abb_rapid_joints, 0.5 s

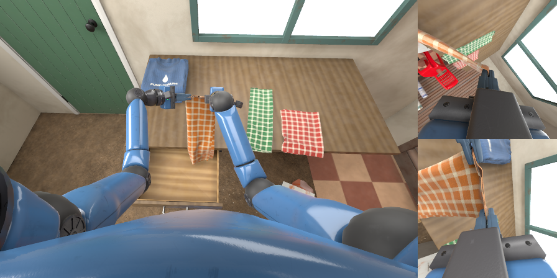R joints -25 19 95 -10 -69 -69, 652 8 1076, 70 15 -70, 71 0 71, 7. L joints 10 21 81 60 -78 57, 653 125 1072, 44 -78 -44, 71 0 71, 3. Torso joints 807. Base. Camera 95 3 1714, 47 2 -88, 4 -100 0
T_ROB_R: MoveAbsJ [-24.7,18.7,94.8,-9.7,-68.9,-69.3], vmax, fine, tool0;
T_ROB_R: g_MoveTo 7.2;
T_ROB_L: MoveAbsJ [10.0,20.7,80.5,60.0,-78.0,57.1], vmax, fine, tool0;
T_ROB_L: g_MoveTo 3.2;
Set_torso [807.1];
Set_base [0.0,0.0,0.0];

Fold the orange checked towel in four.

T_ROB_R: MoveAbsJ [-22.6,24.6,82.2,-8.6,-61.8,-70.2], vmax, fine, tool0;
T_ROB_R: g_MoveTo 7.4;
T_ROB_L: MoveAbsJ [9.1,28.7,64.6,61.4,-73.1,50.4], vmax, fine, tool0;
T_ROB_L: g_MoveTo 4.4;
Set_base [-0.1,0.0,0.0];
